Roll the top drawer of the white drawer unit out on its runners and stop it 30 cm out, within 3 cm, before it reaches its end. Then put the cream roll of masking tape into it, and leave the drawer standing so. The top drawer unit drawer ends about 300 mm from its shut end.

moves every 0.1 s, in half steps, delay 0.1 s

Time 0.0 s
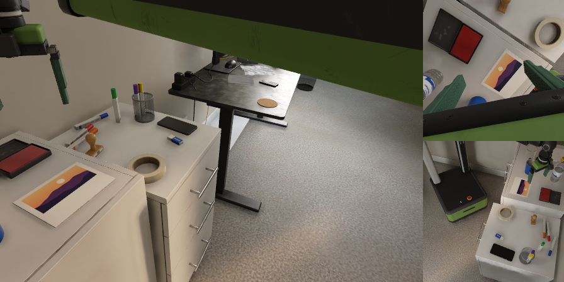C533 R411563372500600500593500537110e429496355

hold
R505500507
R513500517502502502495
R528500534505506505500
R542500550507508507492
R558498570508512512500
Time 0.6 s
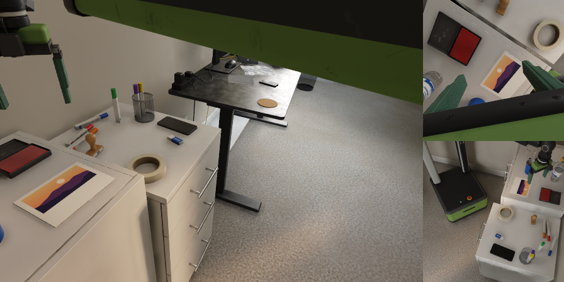C533 R412564374499600501593501536105e432496357

R574498585510514514495
R588496594511518518500
R596494597513518519494
R602492596512520521500
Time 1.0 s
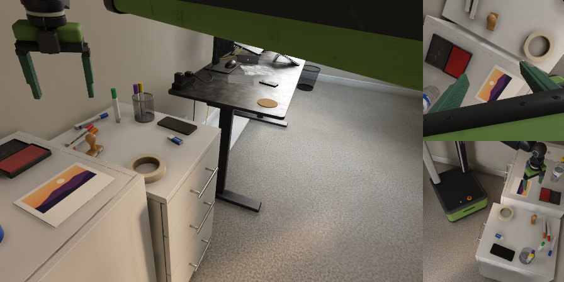C533 R423563386492599506596506529096e446496364

R605490591512520523494
R610486585510520522500
R613484580510520524494
R616482574509520526500
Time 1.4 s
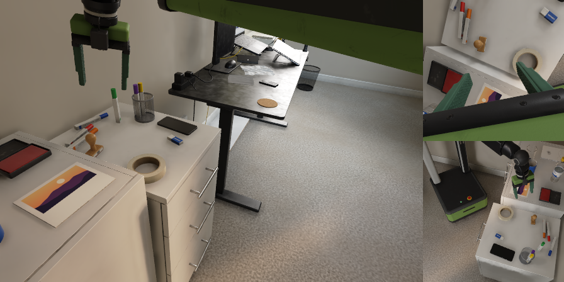C533 R440562401481597513597517519084e467497372

R619480569507522528494
R623476559507522530500
R627472550504522531493
R629468540504522531500
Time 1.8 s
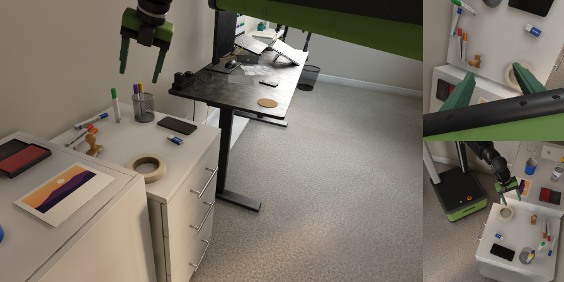C533 R459559413468592520595531508072e492497377

R629466530502522533493
R629462518500520535500
R629460508497520536492
R629456495497520538500
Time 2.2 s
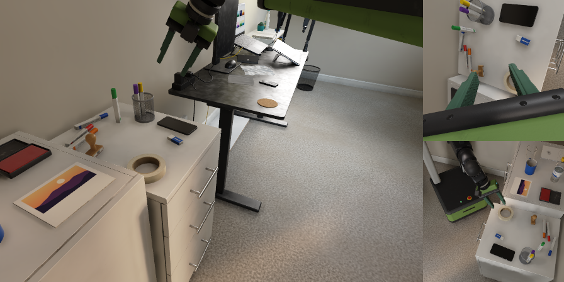C533 R480553419454585526587548498058e518496377

R627454485495520540494
R623452472493518539500
R616450465491516539496
R603454460491512535500
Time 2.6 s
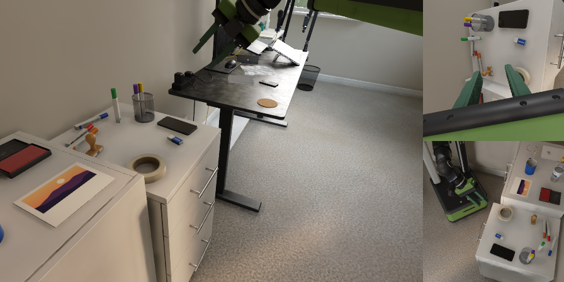C533 R501546417439574530574566487044e544496372

R585458459492510531500
R566466463493508525500
R546474470492506519500
R530484481
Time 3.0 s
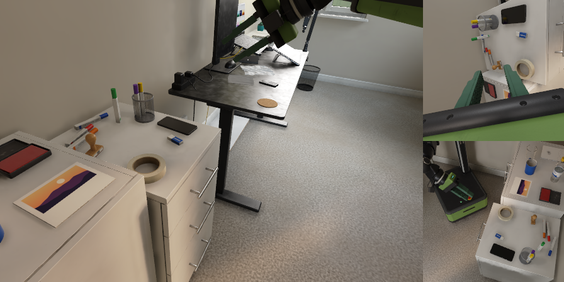C533 R516539410429563531560577479040e563496365

R514492490497500506497
R507498497500500502497
hold
hold
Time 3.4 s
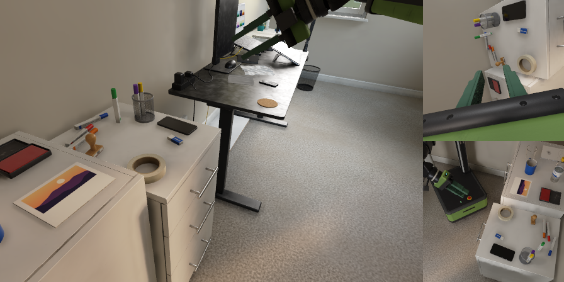C533 R520537408426560531556580477037e567496362

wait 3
R498506500e500506500
R500516500e500516500
R500530500e500530500
R500542500e500542500
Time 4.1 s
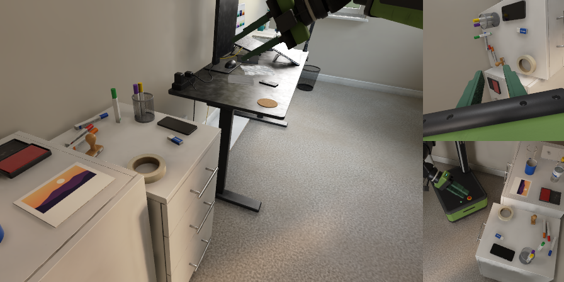C533 R520538408426560531556580477037e567497362

R500554500e498550502
R500566500e496556501
R500574500e493558503
R500570500e496560501
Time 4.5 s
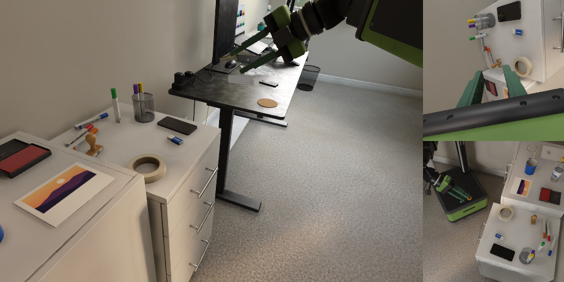C533 R520547408427561531556579477037e567505362

R500568500e498560502
R500566500e500560502
R500564500e500560500
R500566500e498560502
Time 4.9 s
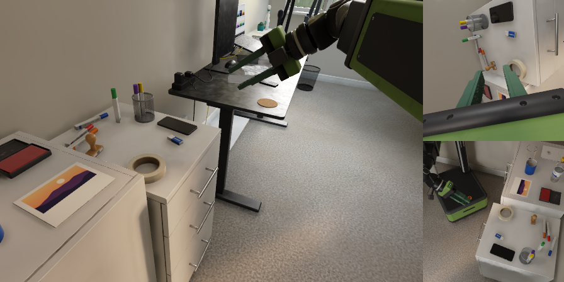C533 R520557408427562530557579476037e567515363

R500566500e500560502
R500566500e500560502
R500564500e500560502
R500566500e500560502
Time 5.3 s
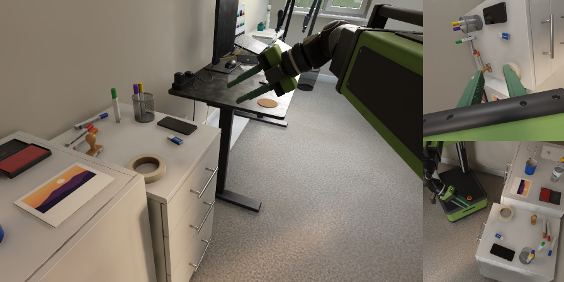C533 R520567408427562530557579476037e567525362

R500566500e500560502
R500566502e500560502
R500564502e500560502
R500566500e500560502
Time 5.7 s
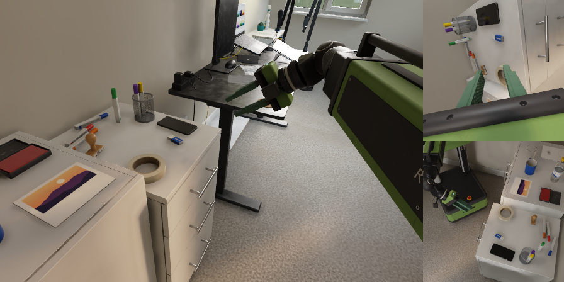C533 R520577408427562530557579476037e567535363

R500564500e500560500
R500562500e502560500
R500554500e504560499
R500542500e504550499
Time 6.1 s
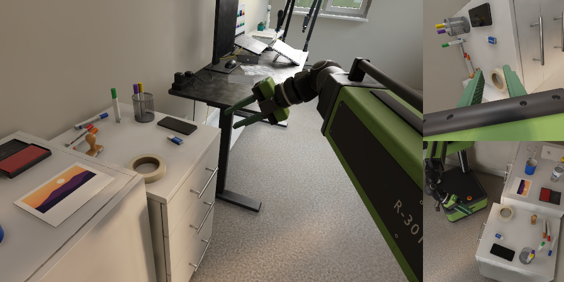C533 R520587408427561530557579477037e567545363

R500528500e502532498
hold
hold
hold
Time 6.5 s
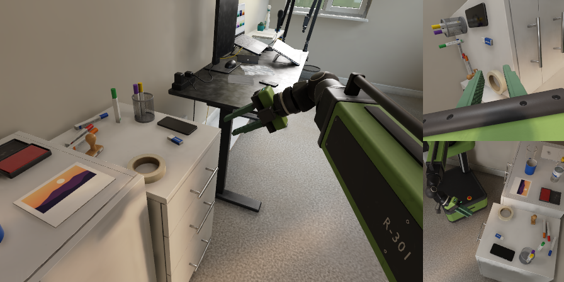C533 R520592408426560531555580477037e567551362

hold
R500504500
R500512500e500512500
R500526500e500526500
R500538500e500538500
R500552500e500548502
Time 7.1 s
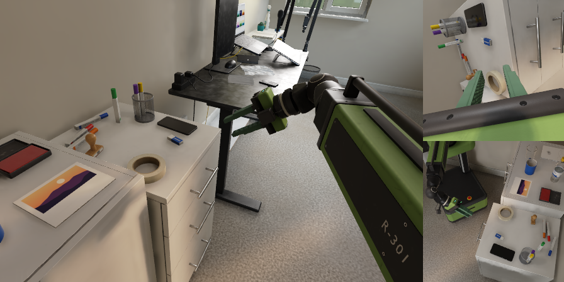C533 R520593408426560531556580477037e567553362

R500562500e498554502
R500570500e495558503
R500570500e495560503
R500570500e498560502
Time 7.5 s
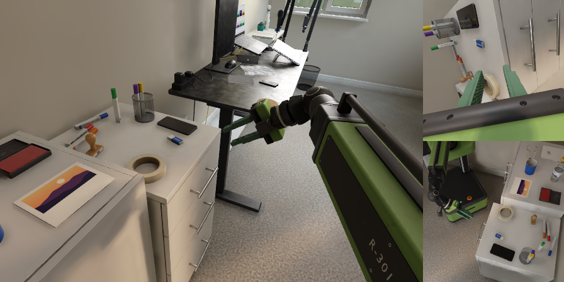C533 R520602408427561531556579477037e567562362

R500566500e498560502
R500564500e500560502
R500566500e500560502
R500566500e500560502
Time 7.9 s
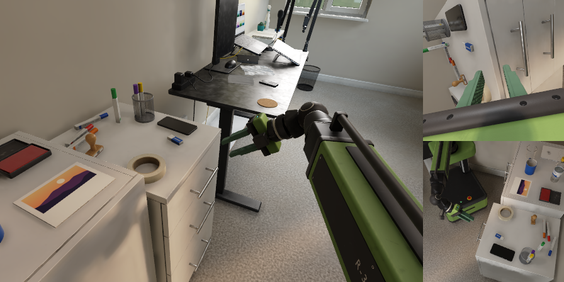C533 R520613408427561530557579476037e567572362

R500566500e500560502
R500564500e500560502
R500566500e500560502
R502564500e500560502
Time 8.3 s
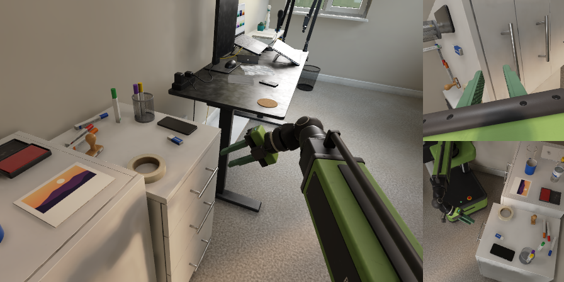C533 R520623408427561530557579476037e567582362

R500564500e500560502
R500566500e500560502
R500566500e498560502
R500566500e500560502
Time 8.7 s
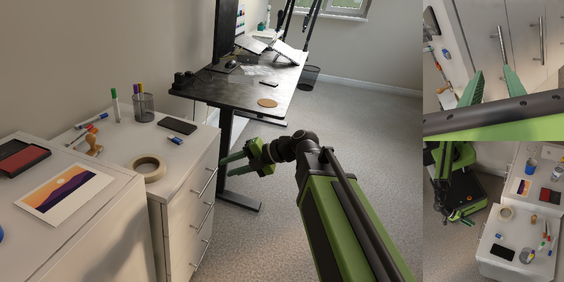C533 R520633408427561530557579476037e567592362

R500564500e500560502
R500556500e502560500
R500546500e504554499
R500532500e504538499
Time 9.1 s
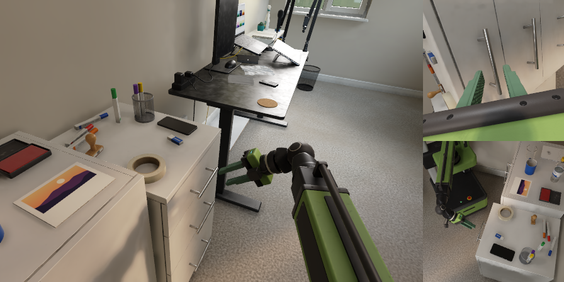C533 R520643408427561530556579477037e567602362

R500518500e502520500
hold
hold
hold
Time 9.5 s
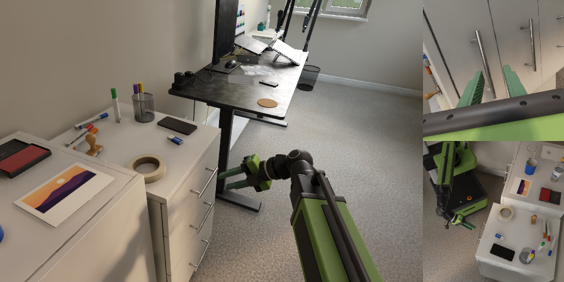C533 R520647408426560531555580477037e567606362

R491502504
R480504507498502498496
R463508512499502496500
R453514514497502493495
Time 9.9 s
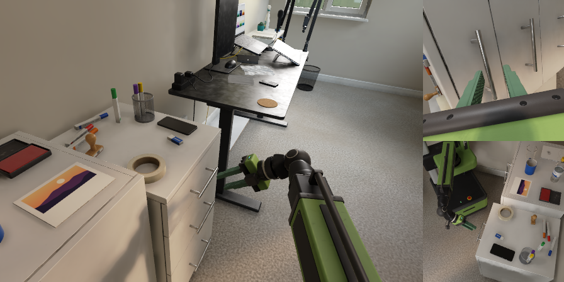C533 R518647408427561531556580476033e566606363

R446520516496502491500
R446524516494502487500
R454526516494502487500
R465526514494502487500
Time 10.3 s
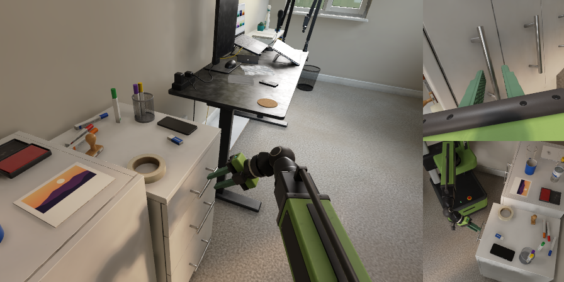C533 R510650411431565530560576474032e558606365

R476522510494500489500
R485516505496500491500
R491510502
hold
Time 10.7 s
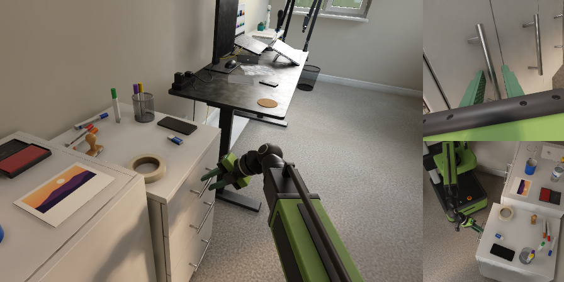C533 R506654412435570528564571472032e551606368

hold
hold
R500500500500500500468
hold
hold
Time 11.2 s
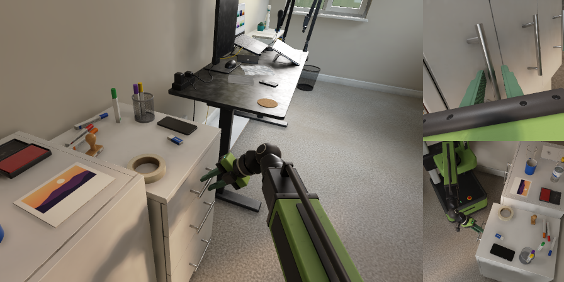C533 R506654412435571528565570471024e550606369

hold
hold
R509502496
R518502491500500500500
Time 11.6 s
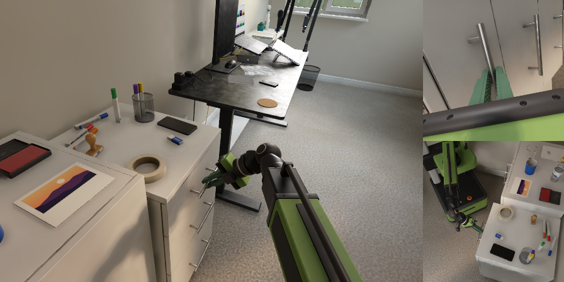C533 R505654413435571528565571472012e550606369

R533502484
R551500477
R571502468
R584502463
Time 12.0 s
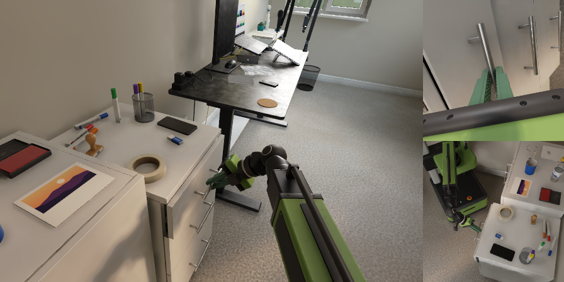C533 R510654410435570528565571472012e553606367

R593502458
R600502455
R604502454
R606502453
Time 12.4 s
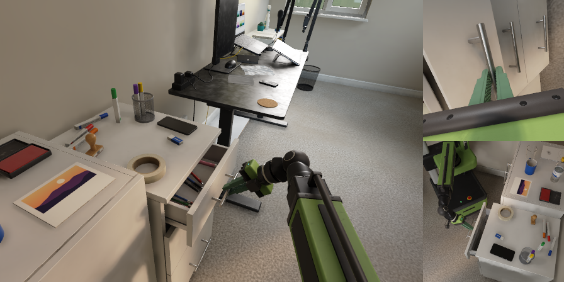C533 R525654404435570528565571472012e565606361

R606502453
R604502452
R604502454
R604502454
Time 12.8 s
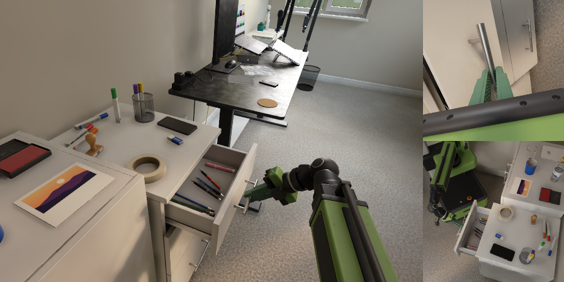C533 R542654396435570528565571472012e579606354

R604502454
R602500454
R595500457
R587502461
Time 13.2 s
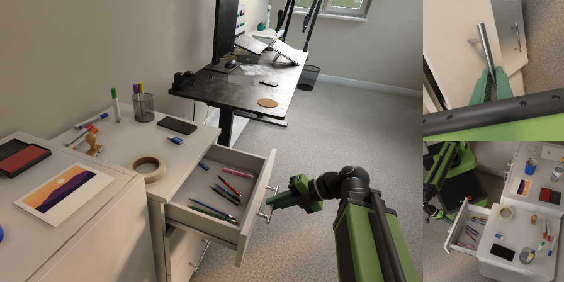C533 R559654389435570528565571472012e593606348

R571502466
R560502472
R544502480
R531502485
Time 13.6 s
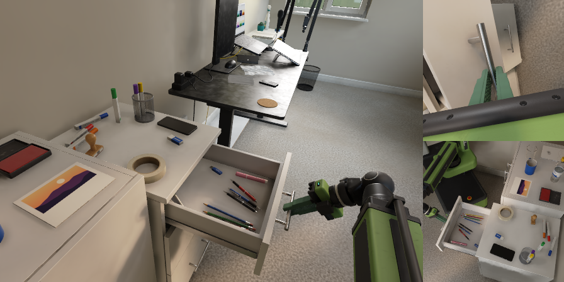C533 R571654384435570528565571472012e603606343

R518502491
R509502494500502500522
hold
hold
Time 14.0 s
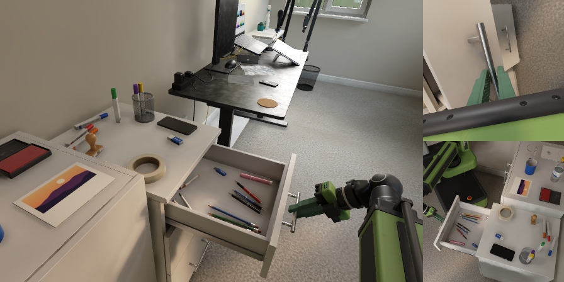C533 R574654382435570528565571472023e606606342

R498500502
R500500502500500498522
R506506499499500496500
R511512496498500491500
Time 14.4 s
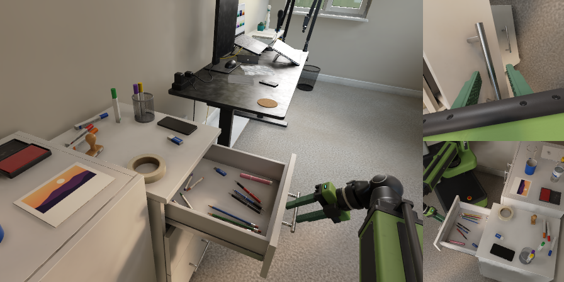C533 R574654382435571529565571472055e606607341

R511512496497500493500
hold
hold
hold
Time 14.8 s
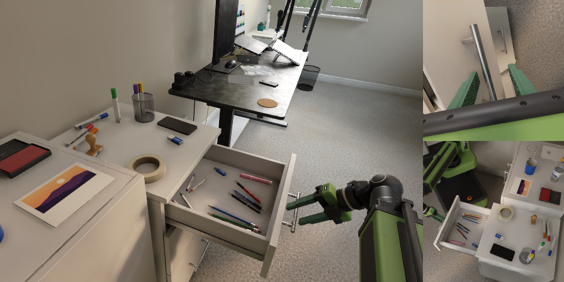C533 R576655382438573528567568471056e606606341

hold
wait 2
R500498500
R500488500e500488500
R500474500e500472500
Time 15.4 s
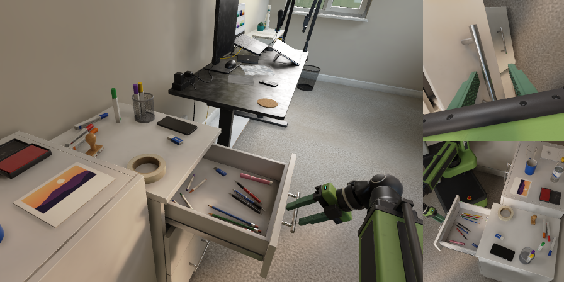C533 R576655382438573528567568471056e606606341

R500456500e502458500
R500440500e504448499
R500430500e506442499
R500430500e504440499
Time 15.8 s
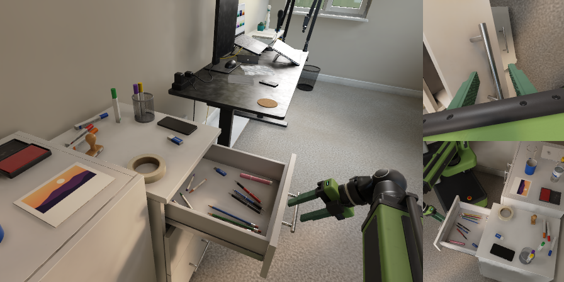C533 R576650382437573528567568471056e606601341

R500430500498500498500e504440499
R500434500e502440500
R500434500e502440500
R500436500e500440500
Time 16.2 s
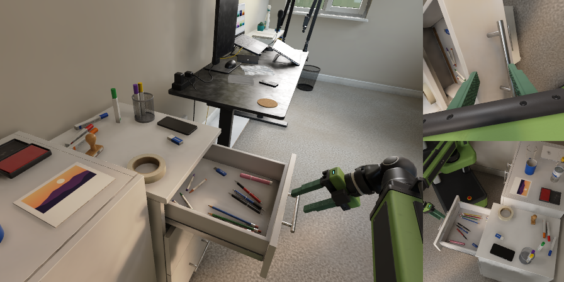C533 R576639382436572528566569471056e607591341

R500434500e502440500
R500434500e500440500
R500434500e500440500
R500440500e498440502
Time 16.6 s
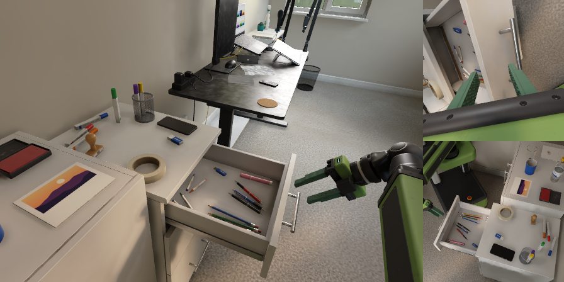C533 R576629382437572528566569471056e607581341

R500450500e495444503
R500468500e496462501
hold
hold
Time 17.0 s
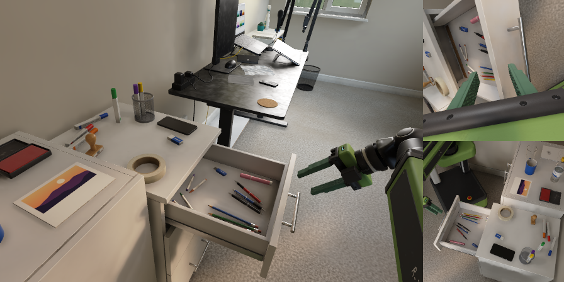C533 R576621382438573527567568471056e606572341

hold
R498498502
R487494504499504504500
R475488505496510509500
R453480514491518517500
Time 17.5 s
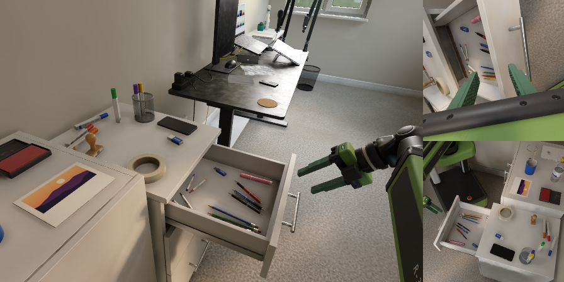C533 R575620382437573528567568470056e606571341

R432474524485526524497
R409468542480534529500
R392466555476540532500
R382468564471544533500
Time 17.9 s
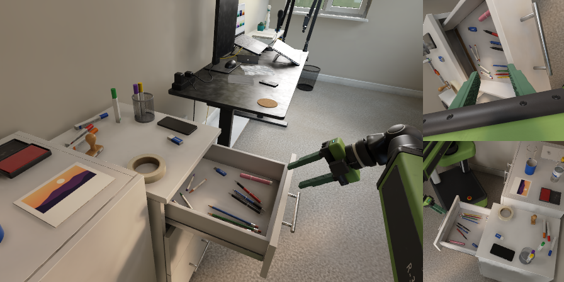C533 R566617385433568531554572457053e600571342

R376472565469546533500
R373476560468546531500
R370480555466544530497
R367484551466544528500
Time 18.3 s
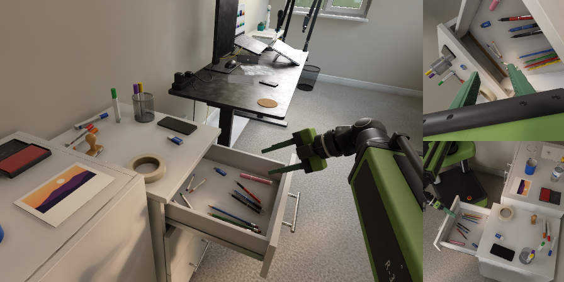C533 R546613395430562537528570435053e586571347

R366486544464542528500
R363488538464542528500
R362490529464542528500
R360492523465542526500
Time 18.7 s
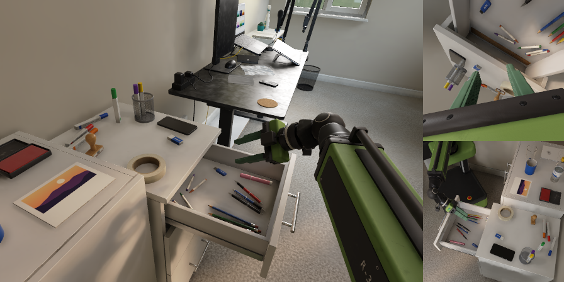C533 R524611403431559541500557418050e568571351

R361494515465542526497
R358494508465542526497
R359496502464542528500
R363496495462542528500
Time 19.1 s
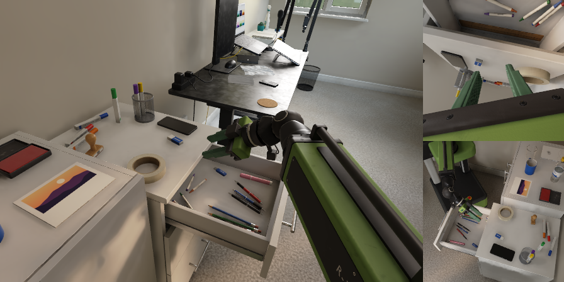C533 R502610406432558545473538411047e549571351

R370496488464542528500
R385496485467538524500
R403498484474532522500
R429498487479524516500
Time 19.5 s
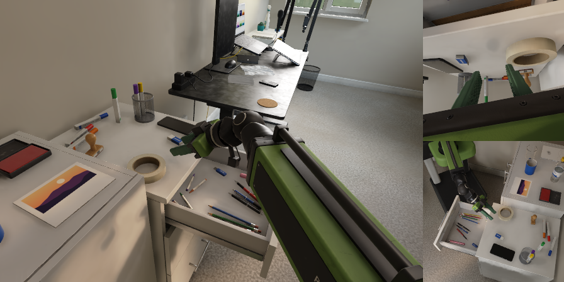C533 R480610405435558549449514415047e530571348

R449498489485518514500
R471498493
hold
hold
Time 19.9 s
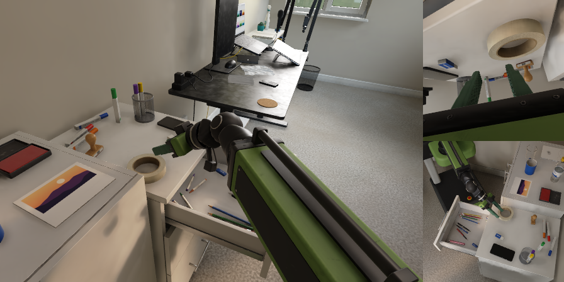C533 R470610403436558551438501421047e521571345

hold
hold
R498510502496500497500
R496520501493500493500
R489538504488500486500
